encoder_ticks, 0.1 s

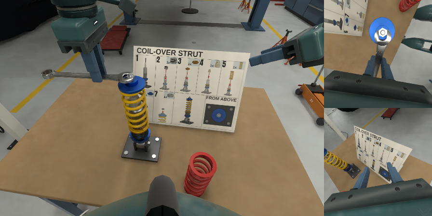R joints 47 62 -16 119 -95 78 4, 480 -247 331, 60 49 -63, 64 -77 0, 50. L joints 116 38 -93 102 -67 99 -29, 421 145 321, -1 0 -100, -100 8 1, 18. Torso joints 310. Base. Head 0 45. Camera 111 0 520, 71 0 -71, 0 -100 0
2585,2753,1861,3404,967,2934,2088,50,3367,2481,994,3206,1287,3174,1715,18,310,0,0,2048,2049,2560

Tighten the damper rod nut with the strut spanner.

2584,2753,1862,3405,968,2934,2088,50,3366,2470,995,3200,1288,3173,1717,0,310,0,0,2048,2050,2560
